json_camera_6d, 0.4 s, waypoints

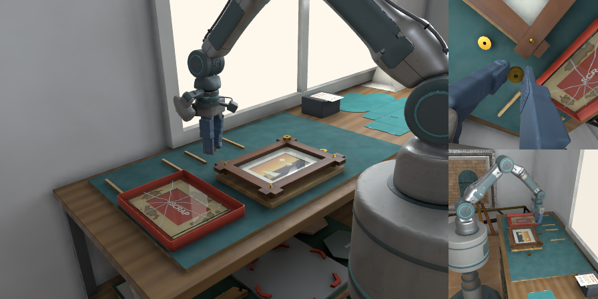R -42 0 1144, 2 93 36, -50 32 -80, 23. Base. Camera 557, -6 -91 -40
{"arm": {"position": [-0.042, 0.000, 1.144], "rotation": [0.864, 0.159, -0.477, -0.503, 0.319, -0.803], "gripper": 0.023}, "base": [0.000, 0.000, 0.000]}

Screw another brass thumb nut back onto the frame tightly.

{"arm": {"position": [-0.030, 0.021, 1.107], "rotation": [0.991, -0.105, 0.080, 0.109, 0.316, -0.943], "gripper": 0.017}, "base": [-0.001, 0.000, 0.000]}
